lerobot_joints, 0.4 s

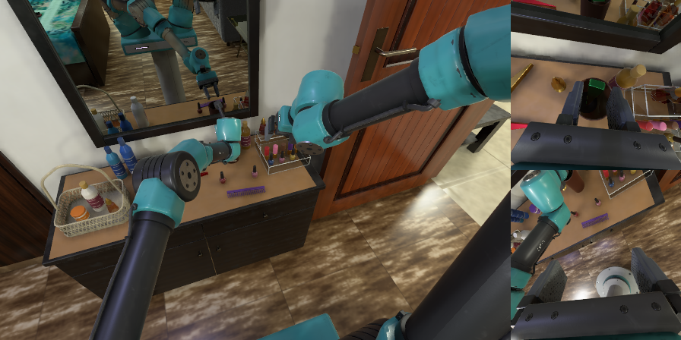R joints -5 7 136 -66 18 -102, 520 -269 427, 49 6 -87, -24 -95 -21, 94. L joints -23 85 53 -100 24 101, 895 -184 178, 77 -12 -63, -10 -99 6, 36. Camera 45 -25 868, 64 -21 -74, -31 -95 0
{"right_j1.pos": -4.8, "right_j2.pos": 7.3, "right_j3.pos": 136.0, "right_j4.pos": -66.4, "right_j5.pos": 17.7, "right_j6.pos": -102.2, "right_grip.pos": 100, "left_j1.pos": -22.8, "left_j2.pos": 85.0, "left_j3.pos": 53.1, "left_j4.pos": -100.4, "left_j5.pos": 23.8, "left_j6.pos": 100.8, "left_grip.pos": 39}

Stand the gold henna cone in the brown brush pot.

{"right_j1.pos": -4.8, "right_j2.pos": 7.3, "right_j3.pos": 136.0, "right_j4.pos": -66.4, "right_j5.pos": 17.7, "right_j6.pos": -102.2, "right_grip.pos": 100, "left_j1.pos": -21.9, "left_j2.pos": 80.8, "left_j3.pos": 56.9, "left_j4.pos": -84.5, "left_j5.pos": 22.0, "left_j6.pos": 115.5, "left_grip.pos": 39}
